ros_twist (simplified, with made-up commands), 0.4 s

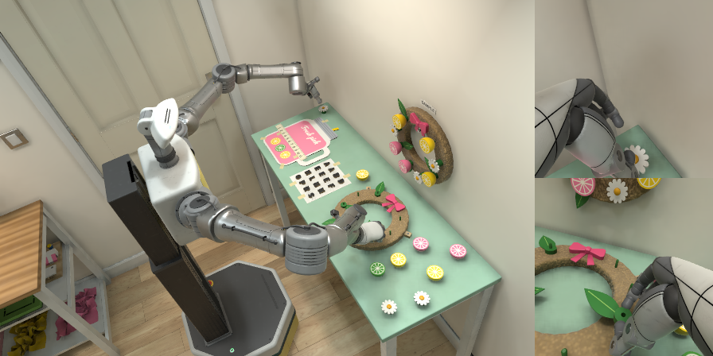R 589 -332 50, 12 33 -94, 98 -21 5, 8, tips 17 33 122, 18 68 124, 7 47 73, -11 45 64. L 815 481 90, 46 -11 -88, -24 -97 0, 21, tips 15 -24 122, 17 -77 123, 7 -47 80, -11 -43 71. Base. Camera 155 -1113 1301, 13 71 -70, 90 -37 -21

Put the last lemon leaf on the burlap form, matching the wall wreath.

right_twist: {linear: {x: 0.001, y: 0.000, z: -0.029}, angular: {x: 0.01, y: 0.00, z: 0.00}}
right_gripper: {position: 0.000}
right_thumb: {thumb_x: 0.000, thumb_y: 0.000, thumb_z: 0.000}
right_index: {index_x: 0.000, index_y: 0.000, index_z: 0.000}
right_middle: {middle_x: 0.000, middle_y: 0.000, middle_z: 0.000}
right_ring: {ring_x: 0.000, ring_y: 0.000, ring_z: 0.000}
left_twist: {linear: {x: 0.000, y: 0.000, z: 0.000}, angular: {x: 0.00, y: 0.00, z: 0.00}}
left_gripper: {position: 0.021}
left_thumb: {thumb_x: 0.000, thumb_y: 0.000, thumb_z: 0.000}
left_index: {index_x: 0.000, index_y: 0.000, index_z: 0.000}
left_middle: {middle_x: 0.000, middle_y: 0.000, middle_z: 0.000}
left_ring: {ring_x: 0.000, ring_y: 0.000, ring_z: 0.000}
cmd_vel: {linear: {x: 0.000, y: 0.000}, angular: {z: 0.000}}
